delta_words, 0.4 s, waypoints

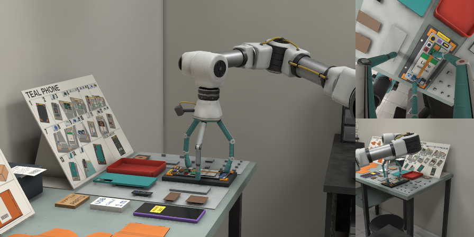R 76 440 1500, -5 100 1, 30 0 95, 115, tips 0 -63 199, 54 32 199, -57 33 199. Base. Camera 476, 0 19 98, 100 0 0

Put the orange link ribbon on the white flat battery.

R left 3 up 3 away 5 tipnear 1 tipright 2 close 1t500500500i500500500m501499500 B500500500
